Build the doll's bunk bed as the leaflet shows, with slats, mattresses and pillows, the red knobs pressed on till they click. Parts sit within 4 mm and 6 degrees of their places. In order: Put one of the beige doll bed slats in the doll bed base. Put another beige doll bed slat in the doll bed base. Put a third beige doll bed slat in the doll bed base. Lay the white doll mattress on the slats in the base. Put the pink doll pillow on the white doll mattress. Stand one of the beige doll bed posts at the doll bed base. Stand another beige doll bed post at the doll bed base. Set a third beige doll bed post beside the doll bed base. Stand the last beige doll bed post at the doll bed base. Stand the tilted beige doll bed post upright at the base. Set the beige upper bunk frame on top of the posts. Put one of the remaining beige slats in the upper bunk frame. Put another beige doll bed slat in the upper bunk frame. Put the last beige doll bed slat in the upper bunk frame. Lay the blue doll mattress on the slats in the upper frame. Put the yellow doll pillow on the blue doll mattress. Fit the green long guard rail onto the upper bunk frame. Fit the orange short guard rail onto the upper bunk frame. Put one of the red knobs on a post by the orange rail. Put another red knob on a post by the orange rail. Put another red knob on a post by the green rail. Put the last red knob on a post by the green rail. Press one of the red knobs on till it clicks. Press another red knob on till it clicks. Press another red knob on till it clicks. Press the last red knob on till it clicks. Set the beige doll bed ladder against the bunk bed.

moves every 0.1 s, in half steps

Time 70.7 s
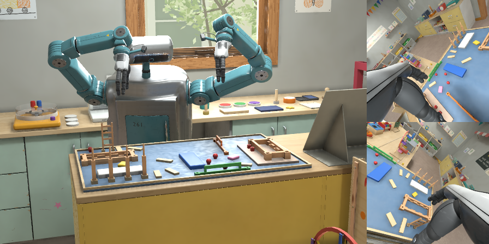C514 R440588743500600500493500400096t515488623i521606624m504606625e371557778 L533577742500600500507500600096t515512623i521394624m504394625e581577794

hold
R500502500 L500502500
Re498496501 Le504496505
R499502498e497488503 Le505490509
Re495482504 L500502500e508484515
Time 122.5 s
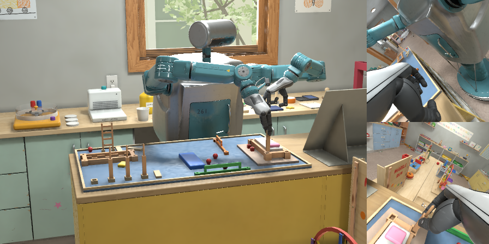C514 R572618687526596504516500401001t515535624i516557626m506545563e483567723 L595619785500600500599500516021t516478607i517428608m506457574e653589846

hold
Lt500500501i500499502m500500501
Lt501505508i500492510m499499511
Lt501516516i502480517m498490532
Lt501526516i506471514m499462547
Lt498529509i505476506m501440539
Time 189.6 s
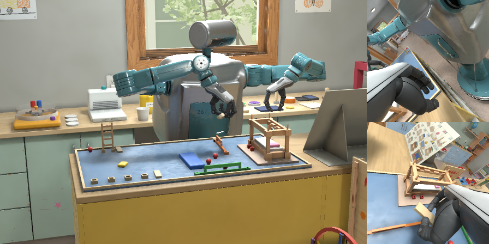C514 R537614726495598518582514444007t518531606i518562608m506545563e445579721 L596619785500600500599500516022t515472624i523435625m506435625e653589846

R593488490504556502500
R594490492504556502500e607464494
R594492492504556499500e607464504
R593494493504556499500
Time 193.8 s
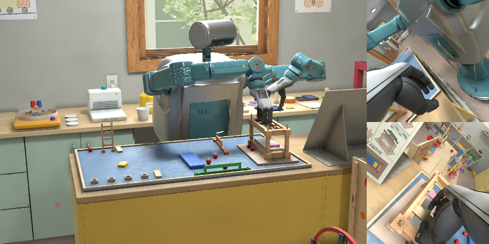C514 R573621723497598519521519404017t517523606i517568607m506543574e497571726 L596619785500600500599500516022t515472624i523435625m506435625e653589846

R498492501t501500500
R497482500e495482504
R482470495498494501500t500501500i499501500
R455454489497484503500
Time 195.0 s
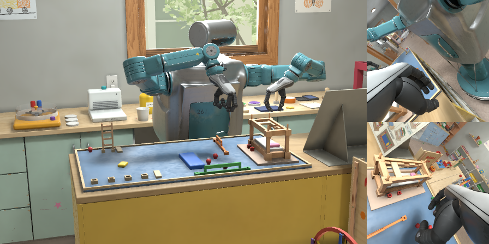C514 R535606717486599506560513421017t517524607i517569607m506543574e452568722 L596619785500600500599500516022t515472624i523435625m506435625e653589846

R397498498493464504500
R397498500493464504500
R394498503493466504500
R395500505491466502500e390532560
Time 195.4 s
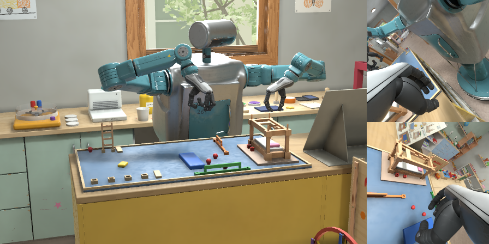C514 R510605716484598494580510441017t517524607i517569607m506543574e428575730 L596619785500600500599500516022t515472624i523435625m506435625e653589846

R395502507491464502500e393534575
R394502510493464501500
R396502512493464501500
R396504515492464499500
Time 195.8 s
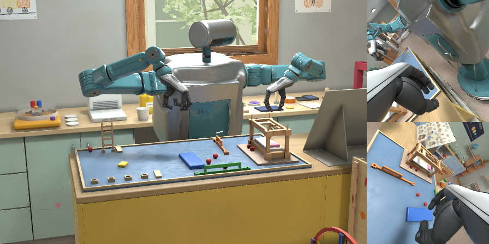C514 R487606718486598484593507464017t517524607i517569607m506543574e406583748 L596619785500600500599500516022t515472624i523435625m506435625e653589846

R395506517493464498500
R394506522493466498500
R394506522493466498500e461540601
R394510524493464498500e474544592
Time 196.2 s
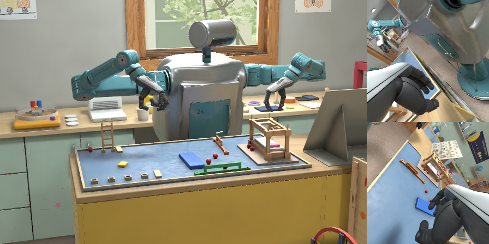C514 R465607722494597475599503488017t517524607i517569607m506543574e394592772 L596619785500600500599500516022t515472624i523435625m506435625e653589846

R395512526493464498500
R395516529493464498500
R397522532494466500500
R405528531496468498500
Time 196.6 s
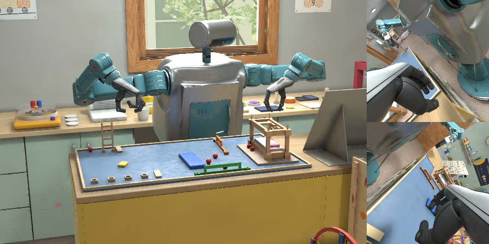C514 R444610728504595469599501514017t517524607i517569607m506543574e392600789 L596619785500600500599500516022t515472624i523435625m506435625e653589846

R426538525499476498500e501528544
R457550514500486500500e504524531
R480568504500492503500e505522530 Le500506497
R493586501e508522533
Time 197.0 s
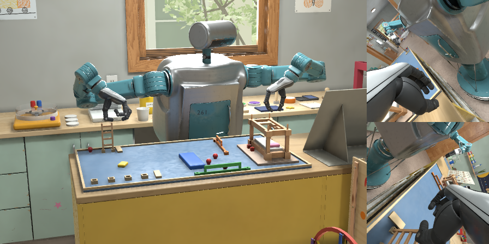C514 R433621732509594468597500526017t517524607i517569607m506543574e393606798 L596619785500600500599500516022t515472624i523435625m506435625e653590846

R498594501e508520533 Le499504496
R500590500e507518529 Le499496498
R500574500500500500500e506512522
R498558501e505510514
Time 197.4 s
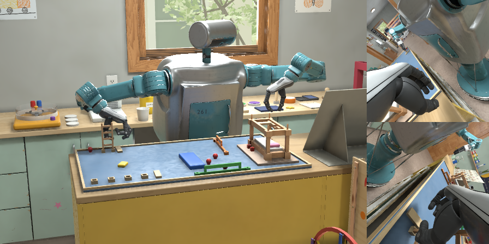C514 R433639732509595468596500527017t517524607i517569607m506543574e394609804 L596619785500600500599500516022t515472624i523435625m506435625e653589846

R500536500
hold
R500502500
hold
hold
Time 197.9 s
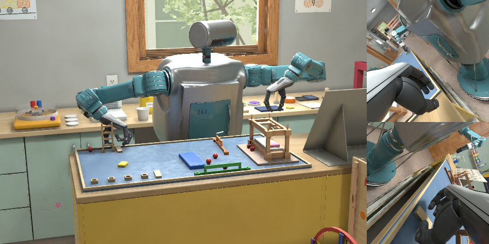C514 R433644732509595468596500527017t517524607i517569607m506543574e394610805 L596619785500600500599500516022t515472624i523435625m506435625e653589846

R500510500
R503518500
R502520499
R500514500t500503500i500498500
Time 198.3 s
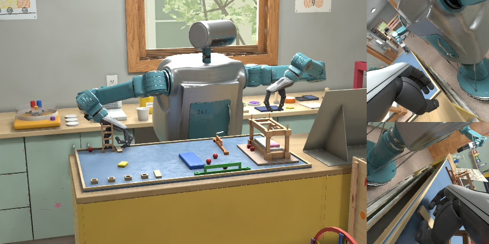C514 R434647732509595469596500527017t517524607i517569607m506543574e395610805 L596619785500600500599500516022t515472624i523435625m506435625e653589846

R500510500t500505500i500495500
hold
Rt501503500i501496501
Rt501502500i501495501
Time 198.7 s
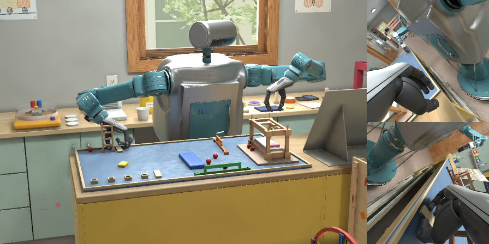C514 R434648732509595469596500527011t517528607i517566607m506543574e395610805 L596619785500600500599500516022t515472624i523435625m506435625e653589846

hold
Rt500502500i500495500
Rt500503500i501494500
hold
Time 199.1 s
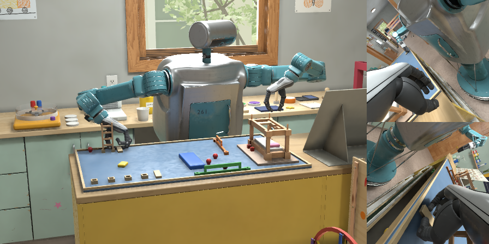C514 R434647732509594469596500527007t518531607i518563608m506543574e395610805 L596619785500600500599500516022t515472624i523435625m506435625e653589846

Rt500499499i500498499
R496496498t500502498i500496498m500500498
R496480498t500505497i501493496m500500497
R500452500i501495498m500500497
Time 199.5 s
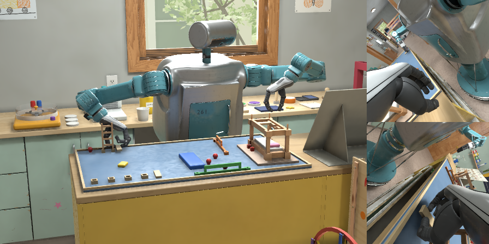C514 R433646732509595469596500526007t517530606i518562608m506543573e394610805 L596619785500600500599500516022t515472624i523435625m506435625e653590846

R501426502t501504499m500500497e495490486
R500406500t500503499i500497499m500500497e493486474
R502392499i501496499m500500497e491480465
R507388496502502499500t500504498i501495498m500500497e490474455
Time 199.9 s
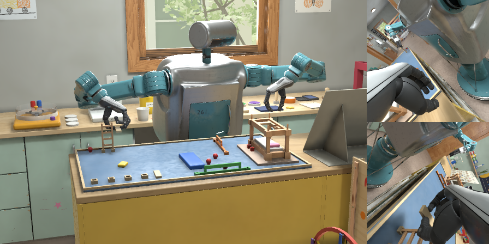C514 R434624732508594468596500526007t518531606i518562608m506543569e393607800 L596619785500600500599500516022t515472624i523435625m506435625e653590846

R518388490502506499500t500505498m500500497e491472444
R535396480503512497500i501494497m500500497e493470434
R556408470503520497500t501506497i501493496m500500497
R576426462502526496500m500500497
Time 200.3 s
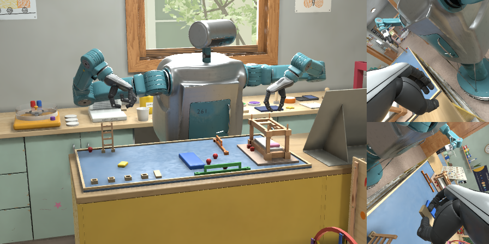C514 R442603727506595469599499515007t518531606i518562608m506543565e392600787 L596619785500600500599500516022t515472624i523435625m506435625e653589846

R591444458502530493500m500501498
R596460455502532493500
R601472454502532493500t500507497m500501499
R605484456501534492500
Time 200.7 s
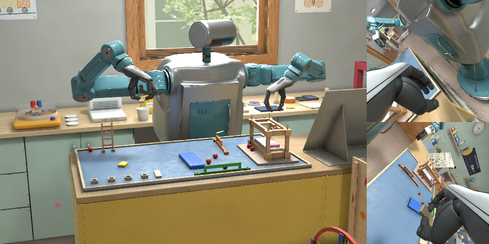C514 R463595718503595470600495492007t518531606i518562608m506544563e394592772 L596619785500600500599500516022t515472624i523435625m506435625e653589846

R606492460501534492500
R606498463501534492500
R607502464501534492500
R608506466498536491500
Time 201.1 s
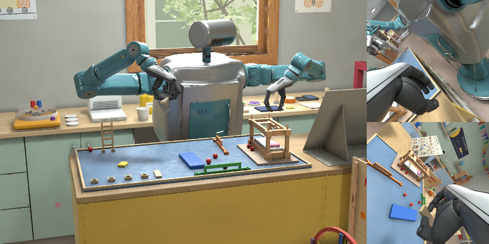C514 R485595710500596471594490467007t518531607i518562608m506544563e401585755 L596619785500600500599500516022t515472624i523435625m506435625e653589846

R608510469498536491500
R608514471498534491500e573470417
R609516473498534491500e584466420
R609516476496534493500
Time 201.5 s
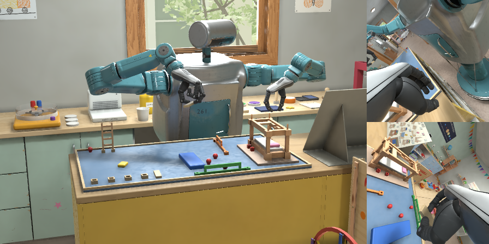C514 R507597704498596471582485445007t518531607i518562608m506544563e417579737 L596619785500600500599500516022t515472624i523435625m506435625e653589846

R609518479496534493500
R609520481496534493500
R610520486496536493500
R611520487496536493500e636476460
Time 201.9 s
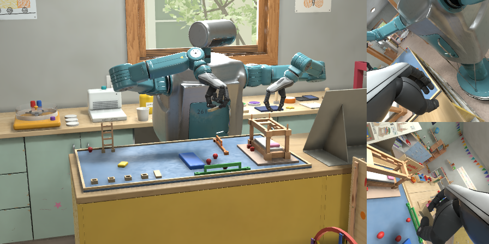C514 R530601700495595470565481426007t518531607i518562608m506544563e442574723 L596619785500600500599500516022t515472624i523435625m506435625e653589846

R611522487495534494500
R611522490493534495500
R612522494495534494500
R612524497495534494500
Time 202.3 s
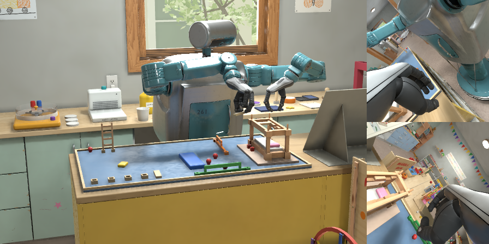C514 R554605699491595470544476413007t518531607i518562608m506544563e471572720 L596619785500600500599500516022t515472624i523435625m506435625e653589846

R611526499493534495500e643506526
R609528500492534497500e640506542
R602530501492532497500
R582530502495524497500
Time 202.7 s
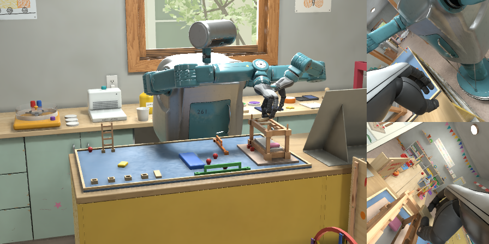C514 R573610699487594469524472407007t518531607i518562608m506544563e501574727 L596619785500600500599500516022t515472624i523435625m506435625e653589846

R552526502496516498500
R524518500
hold
R502502499499500498500t499504498i501495498m500501500
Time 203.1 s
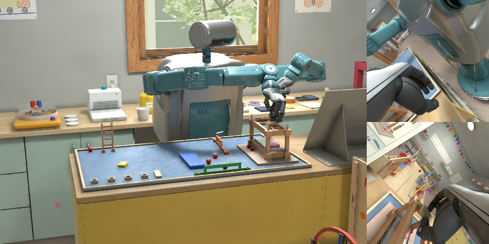C514 R581614699485594468517471406007t518531607i518562608m506545563e510577732 L596619785500600500599500516022t515472624i523435625m506435625e653589846

Rt499502499i501497499
Rm500500501
hold
R500502497501498502500m500499502
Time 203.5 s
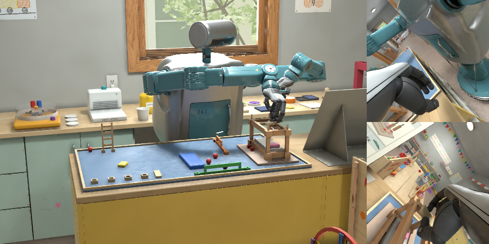C514 R581614699485594468517471406007t518531607i518562608m506545564e510577732 L596619785500600500599500516022t515472624i523435625m506435625e653589846

R500506497503494503500
R500512497
R500514500501498502500
R497512500
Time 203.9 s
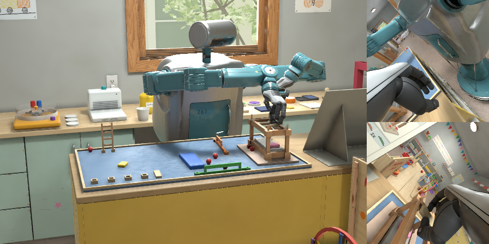C514 R581617699485594469520472406007t518531607i518562608m506544565e510578732 L596619785500600500599500516022t515472624i523435625m506435625e653589846

R494510500500500503500
R497514500496500511500
R503518500496500520500
R504514502496500520500
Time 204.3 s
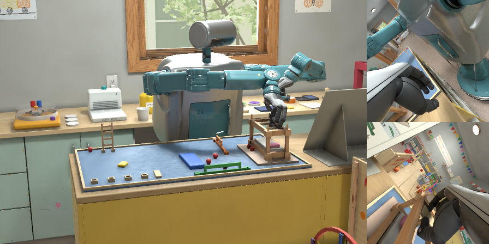C514 R580620699476591467522472407007t518531607i518562608m506544565e512579733 L596619785500600500599500516022t515472624i523435625m506435625e653589846

R503508500498500513500
hold
R500502500500500503500
hold
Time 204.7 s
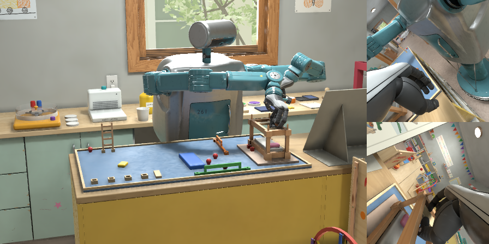C514 R580620699472590467524473407007t518531607i518562608m506544565e514580735 L596619785500600500599500516022t515472624i523435625m506435625e653589846

hold
Ri500497499
R500498500t500501500i500499500
Rt500499500i500501500
Rt500498500
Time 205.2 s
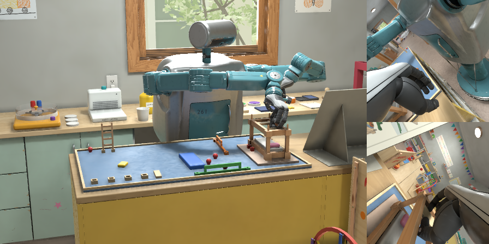C514 R580620699472590467524473407008t518531607i518563609m506544565e514580735 L596619785500600500599500516022t515472624i523435625m506435625e653589846

Rt500497500i500502499
Rt500497501i500503500
Rt499496500i499505500m500500501
Rm500499505
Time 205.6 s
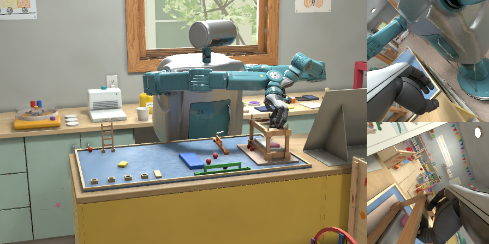C514 R580620699472590467524473407013t518527607i518566608m506544565e514580735 L596619785500600500599500516022t515472624i523435625m506435625e653589846

Rm500500506
Rm500500506
Rm500500505
hold
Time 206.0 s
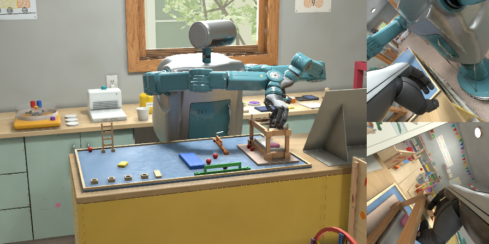C514 R580620699472590467524473407016t517525607i517568608m506544571e514580735 L596619785500600500599500516022t515472624i523435625m506435625e653589846

R500498500
hold
R500496500
R497488500
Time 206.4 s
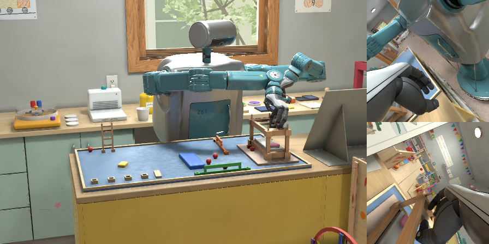C514 R580620699472590467524473407016t517525607i517568608m506543574e514579735 L596619785500600500599500516022t515472624i523435625m506435625e653589846

R492476497502504499500t500499500i500501500
R471466488503512497500
R449462478505522496500e474474486
R425472470508532493500e460478476
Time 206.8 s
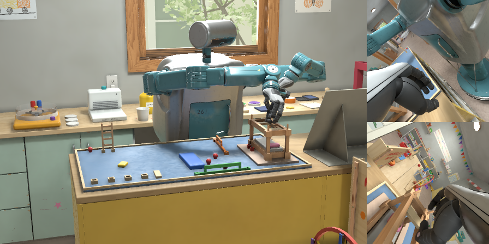C514 R574613697471591471515474405017t517524607i517569608m506543574e511576733 L596619785500600500599500516022t515472624i523435625m506435625e653589846

R410486465506540492500e449490470
R405500461508542491500e445482471
R403510463508542491500e445470477
R402514461506542492500e442466482
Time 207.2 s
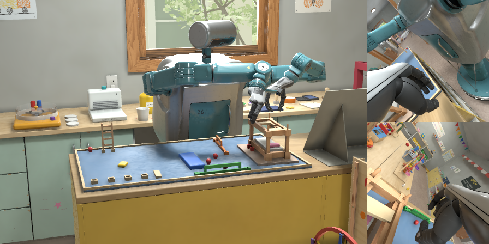C514 R555613689471594484485479403017t517524607i517569608m506543574e499571727 L596619785500600500599500516022t515472624i523435625m506435625e653590846

R402516461505542490500e444468485
R403520463504542489500e440482483
R405524464504540489500e439494482
R405526464504540489500e443490486
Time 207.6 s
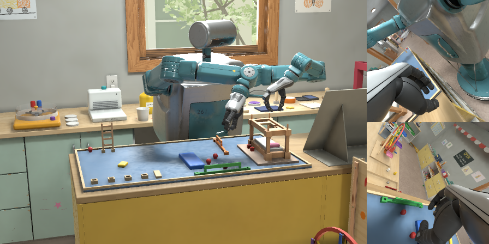C514 R534617682476597495455484412017t517524607i517569608m506543574e486567724 L596619785500600500599500516022t515472624i523435625m506435625e653589846

R403524463504542489500e442486492
R405526464501542489500e441498491
R405528464499540490500
R403530465499540490500
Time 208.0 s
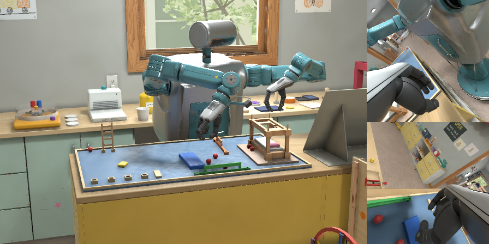C514 R514623675484599502430490429017t517524607i517569608m506543574e474567721 L596619785500600500599500516022t515472624i523435625m506435625e653589846

R405532464498540489500
R406534466496540490500
R406534466496540490500e451520495
R407538467495540491500
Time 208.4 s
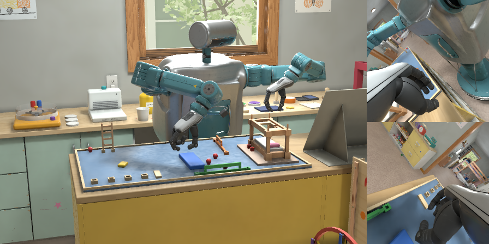C514 R494630667493600504412495453017t517524607i517569608m506543574e462572720 L596619785500600500599500516022t515472624i523435625m506435625e653589846

R410542467495538491500
R417548472495534491500
R428550476495530494500
R454544484495520497500
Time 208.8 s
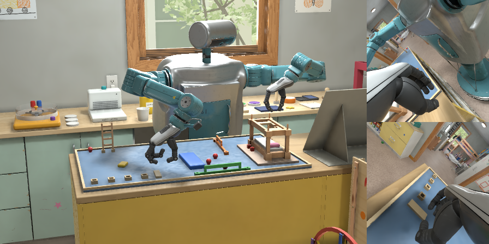C514 R477640661500600501403500478017t517524607i517569608m506543574e453579719 L596619785500600500599500516022t515472624i523435625m506435625e653589846

R478532493
R493516498499502498500
R497506500
hold
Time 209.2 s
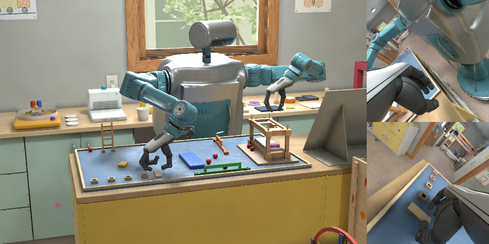C514 R474644660501600500402501482017t517524607i517569608m506543574e452581719 L596619785500600500599500516022t515472624i523435625m506435625e653589846

hold
R503510500
R503518500500500503500
R500518500e509502498
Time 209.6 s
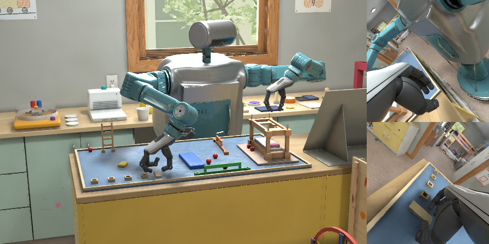C514 R474646660500600500402500482017t517524607i517569608m506543574e453582719 L596619785500600500599500516022t515472624i523435625m506435625e653589846

R500514500t500503500i500497500
R500508500t501505500i501494500
hold
Ri501494500
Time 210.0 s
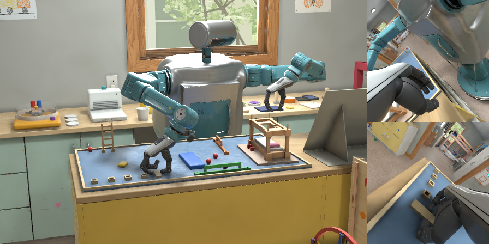C514 R474648660499600500402499482011t517528607i518565608m506543574e453582719 L596619785500600500599500516022t515472624i523435625m506435625e653589846

Rt500502500i500495500
Ri500495500
Rt500500499i500499500
Ri500498499
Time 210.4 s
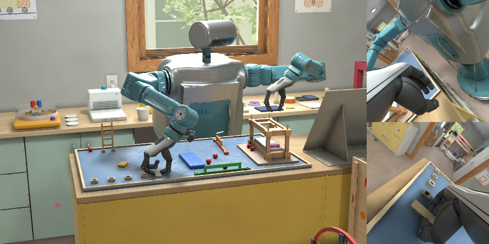C514 R474648660499600500402499482008t517529607i518562608m506543574e453582719 L596619785500600500599500516022t515472624i523435625m506435625e653589846

Rt500503497i501495497m500500497
Rt500506497i501493496
R501494502i501494497m500500497
R504482502t500506498i501492497m500500497
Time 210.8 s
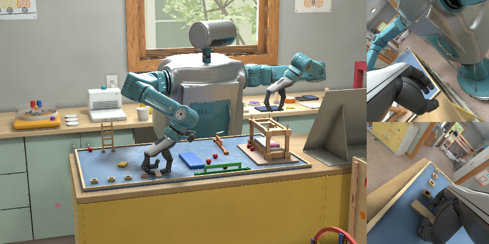C514 R474648660500600500402500482007t518530606i518561607m507543571e453582719 L596619785500600500599500516022t515472624i523435625m506435625e653589846

R514462507499494498500m500500497
R530442516499486498500m500500497
R549436526499476498500m500500497
R567438534499470498500
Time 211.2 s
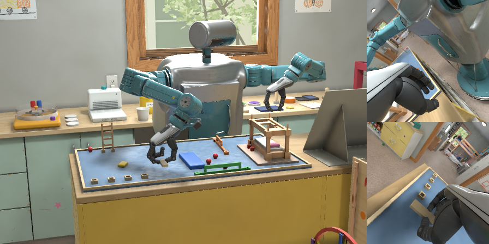C514 R480637663501600499404500472007t518531606i518562608m507544567e452577720 L596619785500600500599500516022t515472624i523435625m506435625e653589846

R578446540497464500500m500500497e511462506
R584454544497462500500e517462507
R588460545499462498500e519466507
R588466545500462497500m500501498
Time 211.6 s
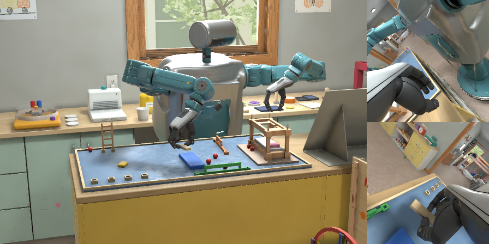C514 R498627672502600497415500447007t518531606i518562608m507544565e455569721 L596619785500600500599500516022t515472624i523435625m506435625e653589846

R588468545499460496500
R588470545497460497500
R589472544497460497500
R589474544499460496500e535476506
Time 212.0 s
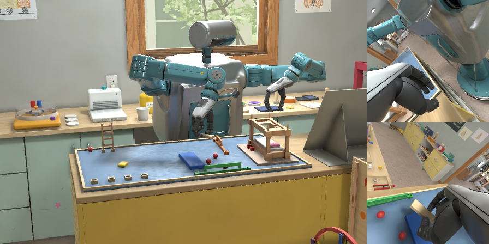C514 R517621682504600496434500425007t518531606i518562608m507545563e461565722 L596619785500600500599500516022t515472624i523435625m506435625e653589846

R588476545499458496500
R589476547499458496500
R589480544499460496500
R589480544499460496500
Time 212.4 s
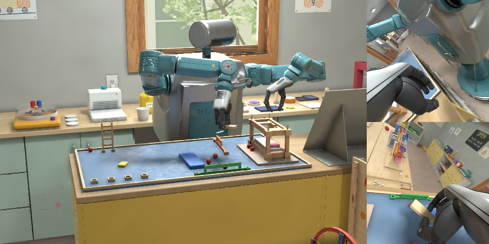C514 R536616691508600497459500409007t518531606i518562608m507545563e470562723 L596619785500600500599500516022t515472624i523435625m506435625e653589846

R589482547499458496500e540486510
R589484547502458496500
R591486545502458496500
R592488544500460494500
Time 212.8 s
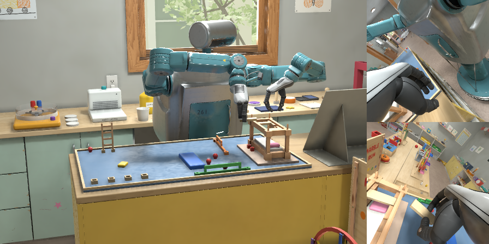C514 R555612701511599500489501401007t518531606i518562608m507545563e479560725 L596619785500600500599500516022t515472624i523435625m506435625e653590846

R586496544500460494500
R581508541502464496500e543510507
R562516531500472497500e537512505
R537520518500482497500e518512500
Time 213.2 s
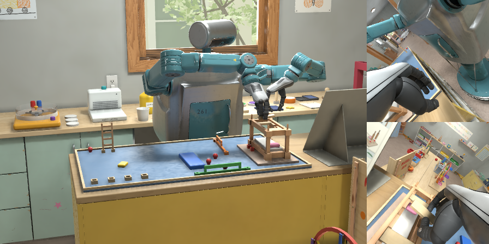C514 R572613710513599503515501401007t518531606i518562608m507545563e489562726 L596619785500600500599500516022t515472624i523435625m506435625e653589846

R515520508500492497500e506510498
R504510502
hold
hold
